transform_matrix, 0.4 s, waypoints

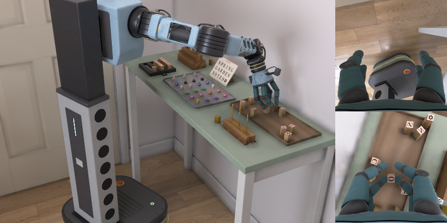R 342 -587 884, -2 -47 -88, -100 3 0, 13, tips 19 -15 131, 19 14 131, -19 16 132, -19 -16 132. L 145 377 465, 0 0 -100, 87 -49 0, 112, tips 19 66 131, 19 -66 131, -19 -66 131, -19 66 131. Base. Camera -977 -1303 1626, 64 61 -47, 69 -73 -1
right matrix: -0.029 -0.999 -0.017 0.342 -0.882 0.033 -0.469 -0.587 0.470 0.001 -0.883 0.884; gripper: 0.013; thumb: 0.019 -0.015 0.131; index: 0.019 0.014 0.131; middle: -0.019 0.016 0.132; ring: -0.019 -0.016 0.132
left matrix: 0.491 0.871 0.000 0.145 0.871 -0.491 0.003 0.377 0.002 -0.002 -1.000 0.465; gripper: 0.112; thumb: 0.019 0.066 0.131; index: 0.019 -0.066 0.131; middle: -0.019 -0.066 0.131; ring: -0.019 0.066 0.131
base: 0.000 0.000 0.000

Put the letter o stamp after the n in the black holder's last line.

right matrix: -0.029 -0.999 -0.017 0.342 -0.882 0.034 -0.470 -0.587 0.470 0.002 -0.883 0.908; gripper: 0.014; thumb: 0.019 -0.016 0.131; index: 0.019 0.016 0.131; middle: -0.019 0.015 0.131; ring: -0.019 -0.015 0.131
left matrix: 0.491 0.871 -0.003 0.145 0.871 -0.491 -0.003 0.378 -0.004 -0.001 -1.000 0.464
base: 0.000 0.001 0.000
